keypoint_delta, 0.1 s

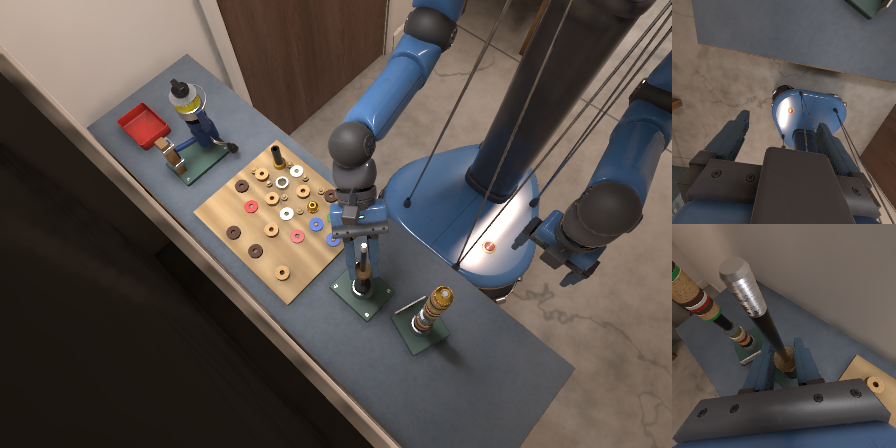R 16 733 223, 8 67 -74, -99 0 -10, 29. L 349 767 248, 0 100 0, -72 0 70, 94. Base. Camera 892, -4 92 39, 100 5 0

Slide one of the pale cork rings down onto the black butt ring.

R500552501495500499504500500 L500500500 B500500500
